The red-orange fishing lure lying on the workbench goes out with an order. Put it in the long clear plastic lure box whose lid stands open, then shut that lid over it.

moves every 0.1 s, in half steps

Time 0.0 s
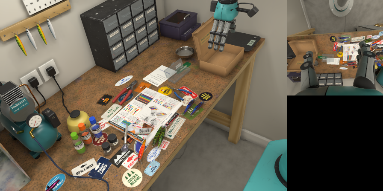C541 R554607435500600500436500423106t500436622i519562623m500562623r481562623

hold
R488508492500506500500t500503500i500496500m500496500r500496500
R470518482500514500500t500507500i500493500m500493500r500493500
R446532466500522500500t500510500i500490500m500490500r500490500
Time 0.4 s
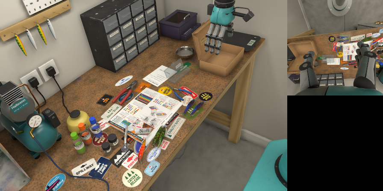C541 R549609432500600500430500428101t500441622i519557624m500557624r481557624

R424548452500532500500t500511499i500490499m500490499r500490499
R408556444500540500500t500509499i500490499m500490499r500490499
R402560440500544500500t500508500i500489500m500489500r500489500
R402560438500544500500t500506500i500489500m500489500r500489500
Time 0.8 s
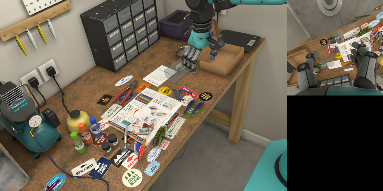C541 R529622420501600501412501452079t500451622i519544623m500544623r481544623

R402560438500544502500t500506500i500489500m500489500r500489500
R402560438500544502500t500507500i500488500m500488500r500488500
R402562438498544502500t500508499i500488500m500488500r500488500
R402562440498542502500t500509499i500488500m500488500r500488500
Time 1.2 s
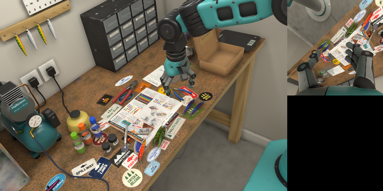C541 R511633408501600500402501479061t500457622i519532623m500532623r481532623

R404560442500542502500t500510500i500489500m500489500r500489500
R408562442500540500500t500510500i500495500m500495500r500495500
R414566446500536500500t500510500i500496500m500496500r500496500
R420568450500530502500t500511500
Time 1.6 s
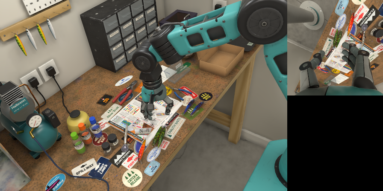C541 R491647396501600500400501508042t500467622i519524623m500524623r481524623

R426570454500526502500t500502500i500499500m500499500r500499500
R436572460500520502500t500508499i500495499m500495499r500495499
R444576466500514500500t500502500i500499500m500499500r500499500
R458568474500510500500t500505500
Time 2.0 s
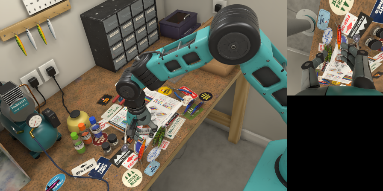C541 R475664386501600500403501524032t500474622i519520623m500520623r481520623

R470556480t500507499i500497500m500497500r500497500
R484536490t500515496i500493498m500493498r500493498
R494516496t500501500i500501500m500501500r500501500
hold
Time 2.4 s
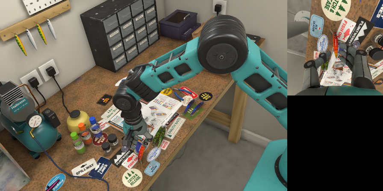C541 R472671384501600500403501525022t500482620i519518622m500518622r481518622

hold
R500502500
R500516502
R498532502
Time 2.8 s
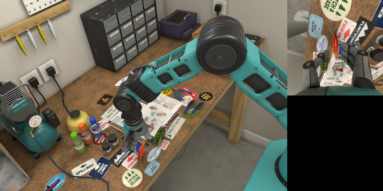C541 R472673384500600500403500525029t500477621i519521623m500521623r481521623

R498538502
R500536500500502502500
R500534500
R500526500500500500500
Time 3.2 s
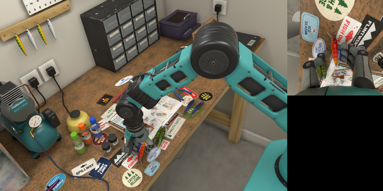C541 R472680385500600500403500526029t500477622i519521623m500521623r481521623

R500514500
hold
R500502500
hold
Rt500501500i500499500m500499500r500499500
Rt500504500i500496500m500496500r500496500
hold
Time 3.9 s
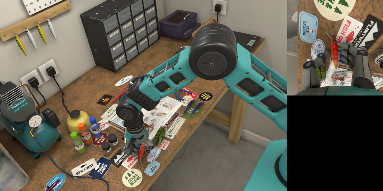C541 R472682385500600500403500526026t500479621i519519623m500519623r481519623

Rt500504500i500496500m500496500r500496500
Rt500504500i500496500m500496500r500496500
Rt500504500i500496500m500496500r500496500
Rt500504500i500496500m500496500r500496500
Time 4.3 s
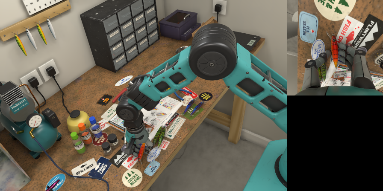C541 R472682385500600500403500526018t500482622i519515623m500515623r481515623

Rt500504500i500496500m500496500r500496500
Rt500504500i500496500m500496500r500496500
R500502500t500505500i500496500m500496500r500496500
Rt500499500i500495500m500501500r500496500
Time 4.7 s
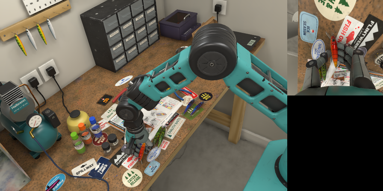C541 R472682385500600500403500526014t500484622i519512623m500512623r481512623

Rt500501500i500499500m500499500r500501500
Rt500505498i500499499m500498499r500499499
Rt500509497i500498499m500496499r500497499
R500498500t500510496i500496498m500495498r500495498
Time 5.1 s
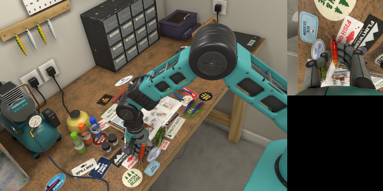C541 R472682385500600500403500526013t500485622i519512623m500512623r481512623

R502478506
R506452512i500495498
R512424526500502502500
R518408544502504502500
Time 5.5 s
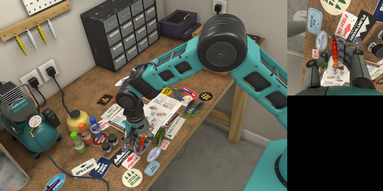C541 R474669389499600500404499527012t500485621i519512623m500512623r481511623

R528408566504506504500
R536422580506510506500
R544442598508514508500
R550464608510516508500
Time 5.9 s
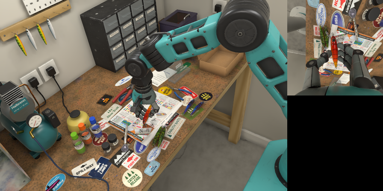C541 R482654408494600505406493534012t500485621i519512623m500512623r481511623

R554484614512518508500
R554496616514520508500
R554500618514520508500
R554500616514520510500
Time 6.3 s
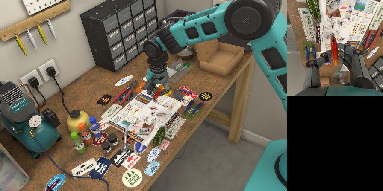C541 R494653433490598516413483546012t500485621i519512623m500512623r481511623

R554500616514520508500
R554502618514520508500
R554502618516520508500
R554500618516520508500
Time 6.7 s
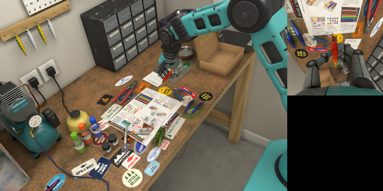C541 R505653459487595528422472557012t500485621i519512623m500512623r481511623

R552504614514520506500
R550508608514520504500
R544518600512516504500
R540528588510512504500
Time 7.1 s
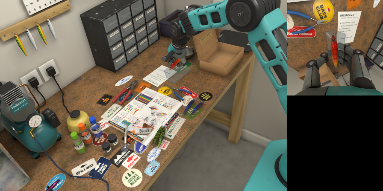C541 R516656482488592538431465564012t500485621i519512623m500512623r481511623

R530532564506508502500
R518532540
R508522520
R502506506502500500500
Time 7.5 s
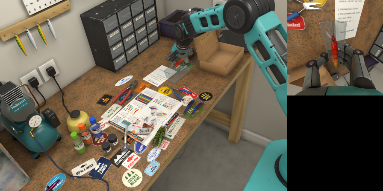C541 R519661490488591540433463565012t500485621i519512623m500512623r481511623

hold
R500500498
R500504498
R498522500
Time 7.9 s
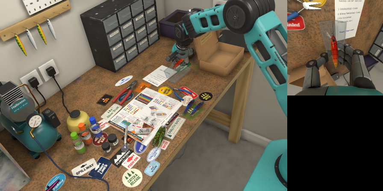C541 R519661490488591541433463564012t500485621i519512623m500512623r481511623

R494544502498502502500
R494554504
R494552506
R496546504
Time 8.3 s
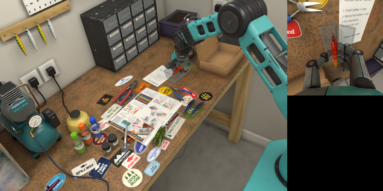C541 R518672490488591540434463565012t500485621i519512623m500512623r481511623

R496536502
R498518502
hold
R500500500
hold
Rt500506498i500496499m500496499r500497499
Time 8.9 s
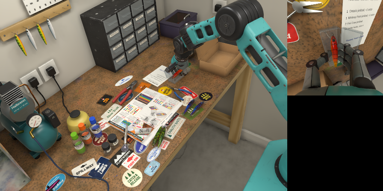C541 R517677491488591540434463565012t500485621i519512623m500512623r481511623

Rt500502500i500499500m500499500r500499500
Rt500499500i500501500m500501500r500501500
hold
Rt500499500i500501500m500501500r500501500
Rt500499500i500501500m500501500r500501500
